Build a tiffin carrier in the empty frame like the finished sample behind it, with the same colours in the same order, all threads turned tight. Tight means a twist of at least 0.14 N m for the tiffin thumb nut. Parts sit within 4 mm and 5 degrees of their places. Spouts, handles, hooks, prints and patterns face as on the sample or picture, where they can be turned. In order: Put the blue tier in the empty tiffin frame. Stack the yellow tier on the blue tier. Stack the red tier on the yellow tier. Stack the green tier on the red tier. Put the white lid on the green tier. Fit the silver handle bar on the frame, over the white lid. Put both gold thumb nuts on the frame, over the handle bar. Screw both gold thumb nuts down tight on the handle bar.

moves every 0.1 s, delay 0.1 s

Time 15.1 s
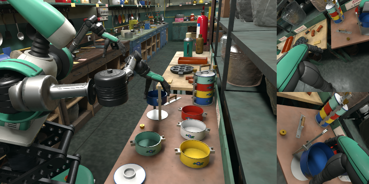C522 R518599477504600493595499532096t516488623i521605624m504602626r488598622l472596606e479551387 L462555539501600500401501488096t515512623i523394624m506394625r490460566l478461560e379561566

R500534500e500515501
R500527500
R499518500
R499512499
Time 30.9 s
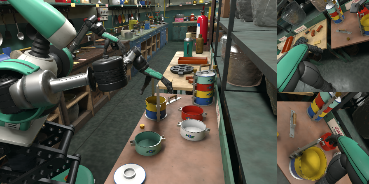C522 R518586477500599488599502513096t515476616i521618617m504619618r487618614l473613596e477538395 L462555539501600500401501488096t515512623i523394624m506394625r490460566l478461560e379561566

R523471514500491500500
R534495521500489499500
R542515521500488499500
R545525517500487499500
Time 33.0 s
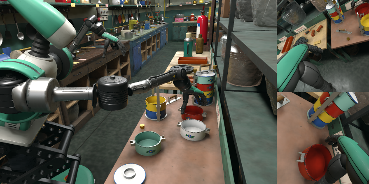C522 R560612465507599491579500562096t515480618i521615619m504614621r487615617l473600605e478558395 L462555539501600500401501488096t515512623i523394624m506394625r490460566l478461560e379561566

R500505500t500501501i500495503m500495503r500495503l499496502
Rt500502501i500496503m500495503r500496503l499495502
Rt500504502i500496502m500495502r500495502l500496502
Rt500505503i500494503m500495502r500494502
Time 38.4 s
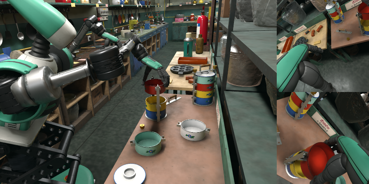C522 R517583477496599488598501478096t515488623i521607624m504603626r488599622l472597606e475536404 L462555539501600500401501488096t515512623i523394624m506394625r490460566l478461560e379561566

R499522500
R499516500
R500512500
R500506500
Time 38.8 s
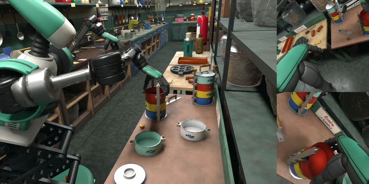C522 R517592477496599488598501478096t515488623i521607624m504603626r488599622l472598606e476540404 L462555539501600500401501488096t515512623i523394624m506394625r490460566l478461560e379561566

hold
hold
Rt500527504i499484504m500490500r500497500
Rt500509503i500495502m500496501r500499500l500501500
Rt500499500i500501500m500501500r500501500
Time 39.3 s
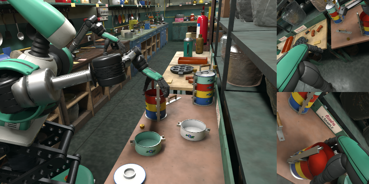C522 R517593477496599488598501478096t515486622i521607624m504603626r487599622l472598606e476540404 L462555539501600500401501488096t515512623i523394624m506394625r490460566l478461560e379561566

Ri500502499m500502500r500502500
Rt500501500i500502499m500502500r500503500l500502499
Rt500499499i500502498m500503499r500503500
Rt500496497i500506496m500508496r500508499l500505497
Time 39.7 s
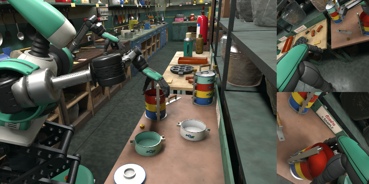C522 R517593477496599488598501478096t515484621i521609623m504605626r487602622l472600605e476540404 L462555539501600500401501488096t515512623i523394624m506394625r490460566l478461560e379561566

Rt500490493i500512491m500513492r500515493l500513491
Rt500492494i500513489r500514493
Rt500496497i500507494l500510493
Ri500501500r500505497l500505496
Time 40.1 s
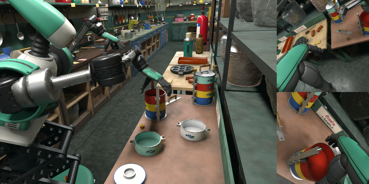C522 R517593477496599488598501478096t515475615i521620614m504618618r487617616l472613596e476540404 L462555539501600500401501488096t515512623i523394624m506394625r490460566l478461560e379561566

Ri500498503
R500498500i500497502
R500497500
R500495500
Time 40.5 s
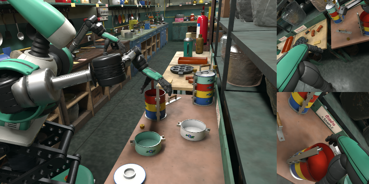C522 R517592477496599488598501478096t515476616i521618617m504618618r487619614l472613596e476540404 L462555539501600500401501488096t515512623i523394624m506394625r490460566l478461560e379561566

R499487499
R499478498500501500500
R498469489500506500500
R497469479500512500500e500484491
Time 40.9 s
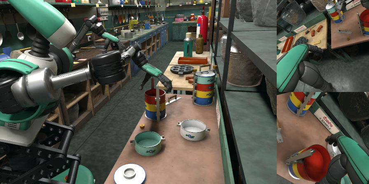C522 R517585475496599488597501475096t515476616i521618617m504618618r487619614l472613596e476537403 L462555539501600500401501488096t515512623i523394624m506394625r490460566l478461560e379561566

R495481464500518500500e501481480
R492498453500522500500e501480472
R492509447499524500500e500481469
R491514447499524500500e498482469
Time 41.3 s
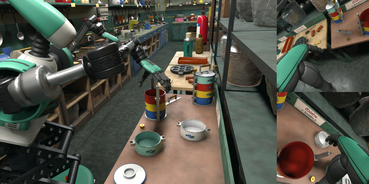C522 R514581458493599490586501449096t515476616i521618617m504618618r487619614l472614595e476529393 L462555539501600500401501488096t515512623i523394624m506394625r490460566l478461560e379561566

R491517448499524500500e497484471
R491518448500524500500e495483472 Le501500500
R491519448500524501500e492480475
R492520448499524501500e492483477
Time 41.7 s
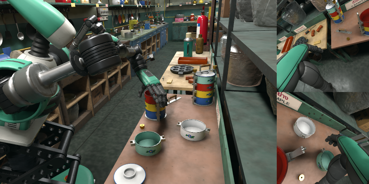C522 R510589438491599493565501424096t515476616i521618617m504618618r487619614l472614595e473522381 L462555539501600500401501488096t515512623i523394624m506394625r490460566l478461560e379561566

R492521449499524500500e496496474
R491524451499524500500e499506472
R492528454499524501500e500511473
R493529459499522501500
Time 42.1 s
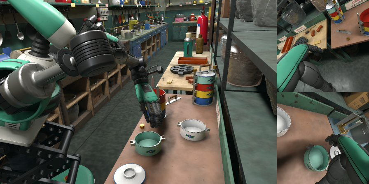C522 R506598418489599496536501407096t515476616i521618617m504618618r487619614l472614595e472522370 L462555539501600500401501488096t515512623i523394624m506394625r490460566l478461560e379561566

R494528472499518500500
R497521485499512500500
R499512494500506500500
R500504498500502500500
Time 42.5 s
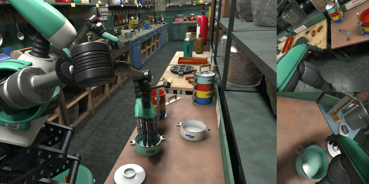C522 R504607410488599498518500402096t515476616i521618617m504618618r487619614l472614595e473527366 L462555539501600500401501488096t515512623i523394624m506394625r490460566l478461560e379561566

R500500500
hold
R500501501t500501502i500498502m500498502r500498502l500497502
R500509501t500504503i500495503m500496503r500495503l500495504
R500517501i500495503m500495503r500495503l500495504
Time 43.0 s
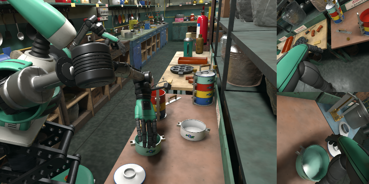C522 R505608411488599498517500402096t515476617i521617618m504617619r487618615l473611597e473528367 L462555539501600500401501488096t515512623i523394624m506394625r490460566l478461560e379561566

R500518501t500505502i500494503m500495503r500495503l499493505
R500513501i500496503m500495503r500496503l500493505
R499506500t500502501i500496502m500496503r500496503
Rt500502501i500495503m500495503r500495503
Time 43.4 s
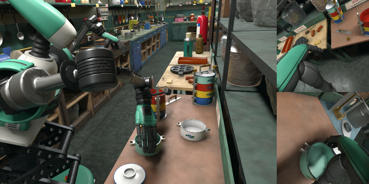C522 R505614411488599498517500402096t515481619i521611622m504611623r488612619l472603603e474531368 L462555539501600500401501488096t515512623i523394624m506394625r490460566l478461560e379561566

Rt500504503i500494503m500495502r500494502
Rt500504503i500497502m500494501r500494501l500501500
Rt500505502i500500499m500495500r500495501l499504498
Rt501502500m500495500r500494500
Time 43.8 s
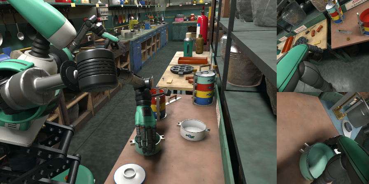C522 R504614411488599498517500402096t514482621i521607624m504604625r488605621l472602603e474531368 L462555539501600500401501488096t515512623i523394624m506394625r490460566l478461560e379561566

Rm500495500r500495500
Rm500494500r500495500l500501499
Rm500495500r500495500
Rt500506502i500496502m500499501r500498500l500499500
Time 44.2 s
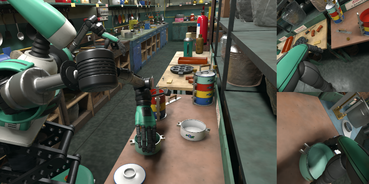C522 R504614411488599498517500402096t515483620i521607624m504599625r488599622l472604602e474531368 L462555539501600500401501488096t515512623i523394624m506394625r490460566l478461560e379561566

Rt500521505i500489504m500496501l500498501
Rt500535505i499482504m500491500l500497502
Rt500539504i499480505m500487500l500497502
Rt500536503i499480504m500486500l500497501
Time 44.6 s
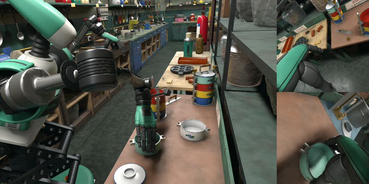C522 R504614411488599498518500402096t515488622i521605624m504600625r488597621l473599605e474531368 L462555539501600500401501488096t515512623i523394624m506394625r490460566l478461560e379561566

R500499500m500485500l500498501 L502500499t500497501i501506501m500503500
R500489500500497500500i499478505m501484500l499501500 L510501497500503500500t500492501i501511501m500508500
R501476500500493500500r500494501e494485494 L520504494500507500500t500488501i500514501m500512500
R501459502500487500500e490476492 L532512491500511500500t500488500i500512500m500512500
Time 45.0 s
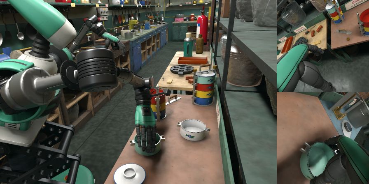C522 R504612411488599497520500402096t516489623i521607624m504602625r488598621l472596607e473528367 L464555538500600500400500490090t515507624i524403625m506399625r490460566l478461560e381558567

R501448505500482500500e487472491 L541521489500514500500t500489500i500511500m500512500
R502443511500478500500e486471494 L546527487500515499500t500488500i500511500m500512500
R503445517500477501500e487474498 L547530487500516499500t500486500i500512500m500512500
R504447524500477501500 L546530487500516499500t500488500i500512500m500512500
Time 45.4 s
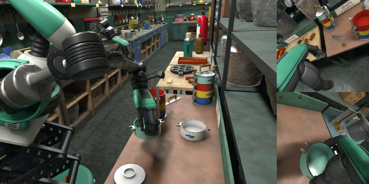C522 R505591414490599494545500411096t516488623i521607624m504601625r487597622l472596607e468517364 L481564533500600500400500510060t515492624i524418626m506415625r490460566l478461560e387548568

R505451530500477500500t498534502i499475505 L546530488500516499500t500489500i500505500m500512500
R506455536500477500500 L546530488500516499500t500492500i500505500m500505500
R507460541500478500500 L546530488500516499500t500498500i500503500m500505500
R508466545500478500500e498488526 L546530487500516499500t500497500
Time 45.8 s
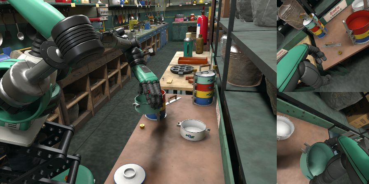C522 R507572426491599491571500430096t516489623i521606624m504602625r487597622l472596607e466511370 L500576528499600500405499532037t515479624i524427626m506427625r490460566l478461560e401535566

R509471549500477500500e498490529 L547530487500515499500t500493499i499505499m500505499r500500499l500500499e548487487
R509474551501477499500e499493531 L547530488500515499500t500499500i500501500m501501500r499500500l501500500
R509477552501477499500t497533502i500478505m501482500e500497531 L546531488500516499500t499500500
R509480553501477499500e500499533 L546529488500516498500t500502500
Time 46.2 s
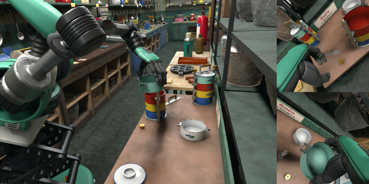C522 R511560446495599488590500456096t516489623i521605624m504602625r487597622l472596607e466508383 L518588522499600501414499552030t515476624i523431625m506430625r490460566l479461559e422532559

R509486554500477500500e500503535 L545530487500516499500i500499500m500499500
R509498554501477500500e502508534 L545531488500516499500r501500500
R509512551501478500500t497532502i499475505e504513530 L542532488500515499500
R507527538501479499500 L531527490500512499500
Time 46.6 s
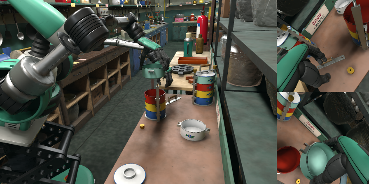C522 R516556468498599487599500487096t516489623i522607624m504602625r487597622l472596607e466510397 L537600517500600501428499569032t515477624i524430625m507429625r490460566l479461560e442540547

R504537524501481499500 L519521493500508499500
R501535511501485500500 L509511497500504499500
R499525504501490500500i498478504r501494501
R499512500
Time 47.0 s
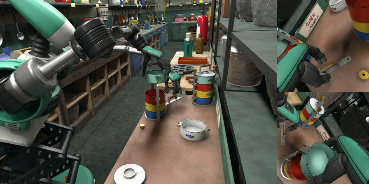C522 R518569477502599487599500511096t515489623i522605624m504602626r487598622l472596607e470517397 L544608514500600501435500576032t515477624i524430625m507429625r490460566l479461560e448545541

hold
hold
hold
hold
hold
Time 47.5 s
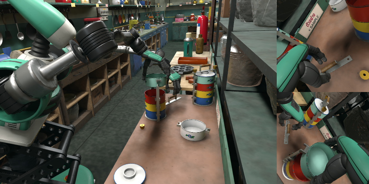C522 R518571477502599488599499513096t515489623i522605624m504602626r487598622l472596607e470517396 L544608514500600501435500576032t515477624i524430625m507429625r490460566l479461560e448545541

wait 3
R499500499502500500500
R496501498507500500500
R495502497509500500500e502499482
R497503497506500500500t498530502i498478504e501499488
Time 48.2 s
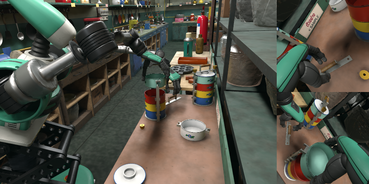C522 R516572477503600495599498513096t515489623i522605624m504602626r487598622l472596607e471517392 L544608514500600501435500576032t515477624i524430625m507429625r490460566l479461560e448545541

R499504499
R499505501 L499499500
R500505500
R500505500
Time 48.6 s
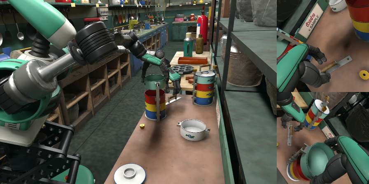C522 R516574477503600497599498513096t515489623i521605624m504602626r487598622l472596607e471517391 L544608514500600501435500576032t515477624i524430625m507429625r490460566l479461560e448545541

R500504499
R499502500 L500499500
hold
hold
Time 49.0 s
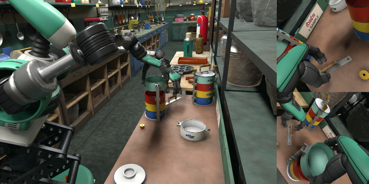C522 R516575477503600497599498513096t515489623i521605624m504602626r487598622l472596607e472518391 L544607514500600501435500576032t515477624i524430625m507429625r490460566l479461560e448545541

R499500500
R499504500
R499509500
R500512500
R500512500501499500500
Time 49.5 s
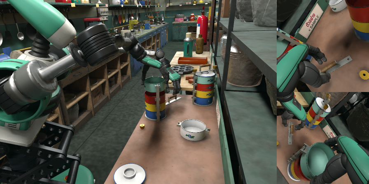C522 R516578477503600497599498513096t515489623i521605624m504602626r487598622l472596607e472519391 L544608514500600501435500576032t515477624i524430625m507429625r490460566l479461560e448545541

R499511499
R499509499
Rt498529502i497478504m502481499
hold
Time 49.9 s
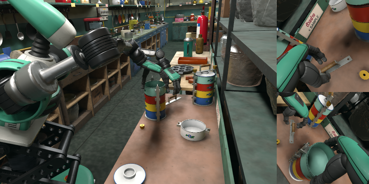C522 R516582477502600498599498514096t515489623i521605624m504602626r487598622l472596607e473521391 L544608514500600501435500576032t515477624i524430625m507429625r490460566l479461560e448545541

hold
hold
R500500500t498520503i498484504m501485500r501495501
Rt499507502i499495502m500495501r500498500l500501500
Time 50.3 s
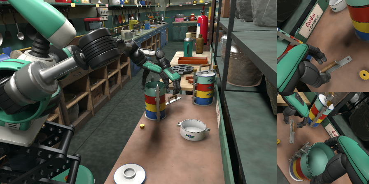C522 R516582477503600498599498514096t515489623i521605624m504602626r487598622l472596607e473521391 L544608514500600501435500576032t515477624i524430625m507429625r490460566l479461560e448545541

Rt500499500i500499500m500501500r500501500
Ri500501499m500502500r500502500
R499499500t500501501i500501499m500503500r500503500l500502499
Rt501501501i500503498m500503500r500503500l500502499
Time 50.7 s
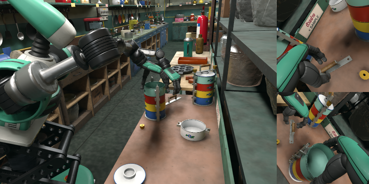C522 R516582477503600498599498514096t515484621i521606624m503604626r487599622l472597606e473521391 L544608514500600501435500576032t515477624i524430625m507429625r490460566l479461560e448545541

Rt501499500i500506496m500506498r500508499l500506497
Rt501494496i500513490m500509495r500514496l500512493
Rt500494495i500511491
Rt500497497i500508493r500507497l500507495
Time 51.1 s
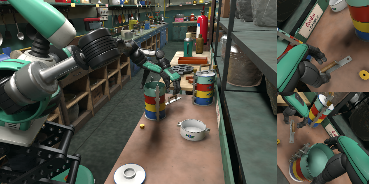C522 R516582477503600498599498514096t515478618i521616618m503612622r487612619l472608600e473521391 L544608514500600501435500576032t515477624i524430625m507429625r490460566l479461560e448545541

Rt500501500i500501500m501502499l500503497
Ri500497503
Rt500501500i500495504l499503498
hold
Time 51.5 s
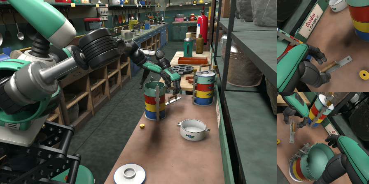C522 R516582477503600498599498514096t515479618i521615618m504614621r487614618l472609599e473521391 L544608514500600501435500576032t515477624i524430625m507429625r490460566l479461560e448545541

R500498499
R500497499t500501500l500501499
R500495500
R499488500e497493501
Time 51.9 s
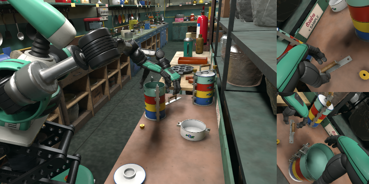C522 R516581477502600498599498514096t515480619i521614619m504614621r487614618l472611597e473521391 L544608514500600501435500576032t515477624i524430625m507429625r490460566l479461560e448545541

R499481500e495489499
R500477500
R500480500
R500487500
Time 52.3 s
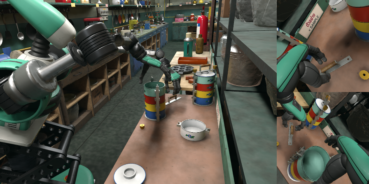C522 R516574477503600498599498514096t515481619i521614619m504614621r487614618l472611597e471517391 L544607514500600501435500576032t515477624i524430625m507429625r490460566l479461560e448545541

hold
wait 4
Rt500500501i501498502m500499501r500498500
Rt500503502i502496503m500498502r500479502l501492505
Rt500506504i502494504m501495503r501442489l503461510
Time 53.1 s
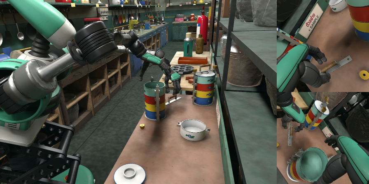C522 R516572477503600498599498514096t515480619i521613620m504614621r487612618l472611597e471517390 L544608514500600501435500576032t515477624i524430625m507429625r490460566l479461560e448545541

Rt500508503i502494503m502494503r502433464l506434490
Rt500505502i501495502m502495502r503452448l506440463
Rl506469454
Rr501497482l503493474
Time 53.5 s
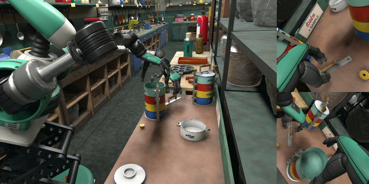C522 R516572477503600498599498514096t515488623i523606624m506607625r490540576l479541579e471517390 L544608514500600501435500576032t515477624i524430625m507429625r490460566l479461560e448545541

Rl500499493
Rr500500498l500500498
R500499499t500508501i500494501m500496500r500501499l500501497
R500492494500498500500t500514501i500488501m500491500
R501486487500495500500t500517502i500485501m500487501
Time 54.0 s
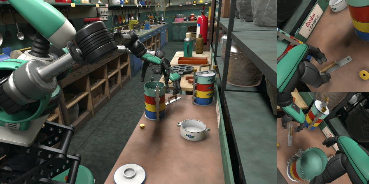C522 R516572476502600498599498514096t515492624i523602625m506605625r490540566l479539561e471517389 L544608514500600501435500576032t515477624i524430625m507429625r490460566l479461560e448545541

R504489471500491500500t500514501i500488500m500487501
R506499457500488501500t500506500i500495500m500487500e498501449
R507509448500487501500t499503500i500495500m500494500
R507515447501487501500t499502500m500495500
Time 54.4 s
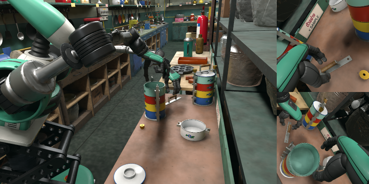C522 R518570463503600498596498527066t516507625i523588625m506588625r490540566l479539560e470517371 L544608514500600501435500576032t515477624i524430625m507429625r490460566l479461560e448545541

R505519448500486501500t500504500i500498500m500499500r500500499l500500499
R503520448500486501500t501515499i500494500m500493499r500500497l500500498e487520446
R500520449500486501500t500501500i500499500m500499500r500500499l500500499e482520448
R497520449500487501500t500497500m500499500r500500501e478521450
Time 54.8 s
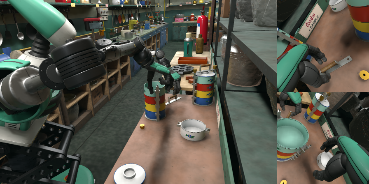C522 R520577442502600499589498545052t515516624i523583625m506583625r490540565l479539559e465525349 L544607514500600501435500576032t515477624i524430625m507429625r490460566l479461560e448545541

R494521449500487501500l500500501e474523452
R491520450500487501500t500496500e470522455
R487521450500486501500e467522459
R484521451500486501500e464523463
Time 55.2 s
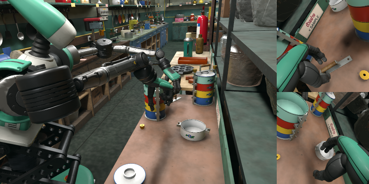C522 R517586422502600500579499561059t515510625i523584625m506584625r490540566l478539560e452535331 L544607514500600501435500576032t515477624i524430625m507429625r490460566l479461560e448545541

R481521453500486501500e462523467
R478521454500486501500
R474520456500486500500
R472520456500487501500
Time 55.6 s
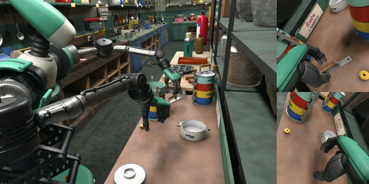C522 R508594403501600500566499575060t515509625i523584625m506584625r490540566l478539560e435544318 L544607514500600501435500576032t515477624i524430625m507429625r490460566l479461560e448545541

R470520458500487501500
R469520459500486501500
R469521461499486501500
R471522463499487501500e461515495
